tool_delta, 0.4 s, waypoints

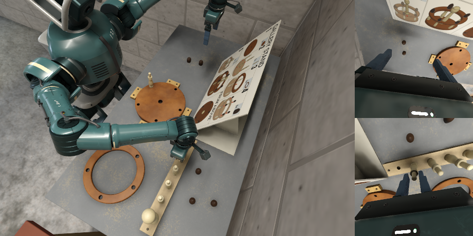R 35 710 247, -1 100 0, -44 0 -90, 25. L 165 570 760, -1 100 0, -44 0 -90, 110. Base. Camera 820, 2 87 49, 100 -2 0

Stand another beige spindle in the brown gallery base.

R501500500500500499475 L500500500
